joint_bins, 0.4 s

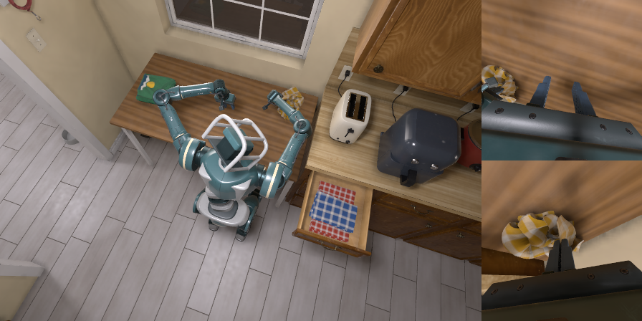R joints 102 13 -114 67 -104 65 -94, 664 -103 901, 52 -16 -84, 40 92 7, 2. L joints 118 49 -101 112 -74 79 -118, 444 162 1010, 19 -18 -97, 1 98 -18, 40. Torso joints 315. Base. Camera -431 -198 2278, 40 13 -91, 34 -94 2

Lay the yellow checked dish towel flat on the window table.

147 135 138 144 154 147 150 0 125 152 140 131 150 122 111 97 128 128 128 128
